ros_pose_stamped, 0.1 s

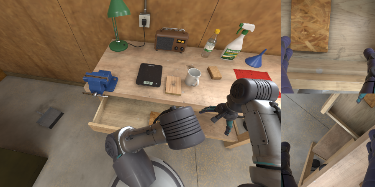R 323 47 1116, 0 0 -100, 0 100 0, 83, tips 0 -50 96, 8 49 97, -8 49 97. L 283 187 874, 30 30 -90, 70 -71 0, 81, tips 0 47 96, 8 -46 97, -8 -46 97. Camera 22 60 1506, 33 48 -81, 82 -57 0
right_pose: {position: {x: 0.3227, y: 0.0473, z: 1.1164}, orientation: {x: 0.000, y: 1.000, z: 0.000, w: 0.001}}
right_gripper: {position: 0.0832}
right_thumb: {thumb_x: 0.0000, thumb_y: -0.0498, thumb_z: 0.0961}
right_index: {index_x: 0.0076, index_y: 0.0490, index_z: 0.0969}
right_middle: {middle_x: -0.0076, middle_y: 0.0490, middle_z: 0.0969}
left_pose: {position: {x: 0.2831, y: 0.1869, z: 0.8742}, orientation: {x: -0.902, y: -0.372, z: -0.202, w: 0.081}}
left_gripper: {position: 0.0810}
left_thumb: {thumb_x: 0.0000, thumb_y: 0.0467, thumb_z: 0.0960}
left_index: {index_x: 0.0076, index_y: -0.0456, index_z: 0.0969}
left_middle: {middle_x: -0.0076, middle_y: -0.0456, middle_z: 0.0969}

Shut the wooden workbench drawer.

right_pose: {position: {x: 0.3228, y: 0.0475, z: 1.1164}, orientation: {x: 0.000, y: 1.000, z: 0.000, w: 0.001}}
left_pose: {position: {x: 0.2766, y: 0.1713, z: 0.8744}, orientation: {x: -0.901, y: -0.372, z: -0.207, w: 0.084}}
left_gripper: {position: 0.0738}
left_thumb: {thumb_x: 0.0000, thumb_y: 0.0432, thumb_z: 0.0955}
left_index: {index_x: 0.0076, index_y: -0.0414, index_z: 0.0964}
left_middle: {middle_x: -0.0076, middle_y: -0.0414, middle_z: 0.0964}
